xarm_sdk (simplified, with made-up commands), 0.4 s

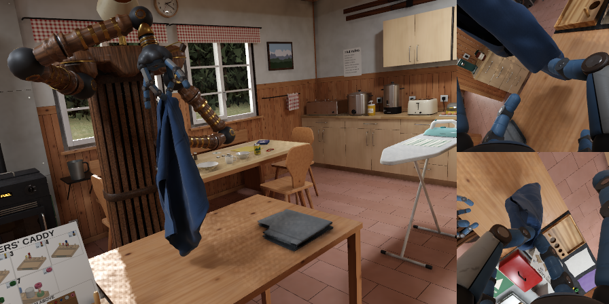R 688 -85 1469, 24 9 -97, 28 -96 -1, 0, tips 0 -9 178, 116 0 177, 3 11 177, -116 0 177. L 500 -4 1140, 85 -43 -32, -45 -89 0, 69, tips 0 45 179, 145 0 159, 0 -44 178, -146 0 158. Base. Camera 1796 -564 1481, -82 53 -20, 56 82 -10
right.set_servo_cartesian([688.1, -85.1, 1468.6, -179.1, -15.0, 16.3])
right.set_gripper_position(1)
right.move_thumb(0.0, -8.6, 177.9)
right.move_index(115.6, 0.0, 177.2)
right.move_middle(2.9, 11.3, 177.4)
right.move_ring(-115.6, 0.0, 176.8)
left.set_servo_cartesian([499.6, -4.3, 1139.6, -179.4, -71.6, -27.2])
left.set_gripper_position(302)
left.move_thumb(0.0, 44.8, 178.5)
left.move_index(144.9, 0.0, 158.6)
left.move_middle(0.2, -44.2, 178.5)
left.move_ring(-145.7, 0.0, 157.7)
base.move(0.0, 0.0, 0.0)

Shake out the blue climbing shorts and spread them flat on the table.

right.set_servo_cartesian([689.8, -82.3, 1469.9, -176.5, -14.6, 6.1])
right.set_gripper_position(0)
right.move_thumb(0.0, 21.1, 154.3)
right.move_index(115.5, 0.0, 177.2)
right.move_middle(-0.1, -29.6, 142.3)
right.move_ring(-115.4, 0.0, 176.5)
left.set_servo_cartesian([492.5, -27.4, 1139.8, -179.3, -72.0, -23.2])
left.set_gripper_position(304)
left.move_thumb(0.0, 45.0, 178.6)
left.move_index(146.4, 0.0, 157.5)
left.move_middle(0.3, -44.6, 178.6)
left.move_ring(-146.3, 0.0, 157.0)
